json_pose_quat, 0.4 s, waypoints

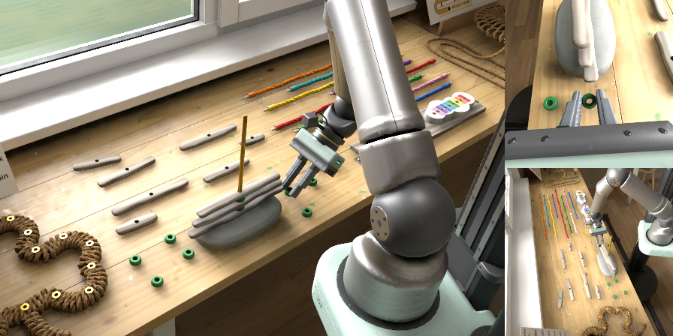R 74 -359 788, 63 27 -73, 39 -92 0, 21. Base. Camera 449 481 1617, -24 -72 -65, -96 26 7
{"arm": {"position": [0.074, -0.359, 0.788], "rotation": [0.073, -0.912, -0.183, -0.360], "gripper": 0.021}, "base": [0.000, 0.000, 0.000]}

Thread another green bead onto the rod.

{"arm": {"position": [0.070, -0.363, 0.859], "rotation": [0.075, -0.911, -0.187, -0.360], "gripper": 0.000}}
